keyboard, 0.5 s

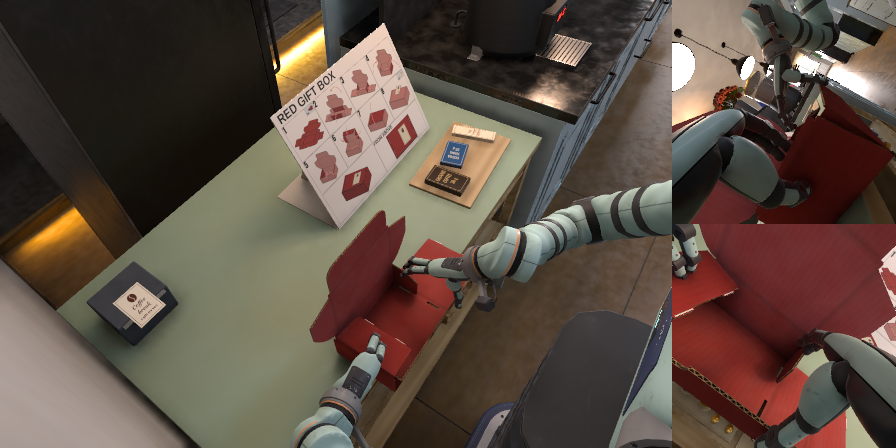R 131 791 449, -11 99 -12, -79 -2 61, 81, tips 3 -4 102, 18 110 90, 3 109 91. L 1 788 330, 8 76 64, -50 59 -63, 34, tips 13 -16 104, 17 -63 105, 3 -63 105. Base. Camera 853, -6 78 62, 100 7 0

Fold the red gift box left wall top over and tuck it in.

R> thumb 2 0 0 L> x2 thumb 0 0 1 index 0 1 0
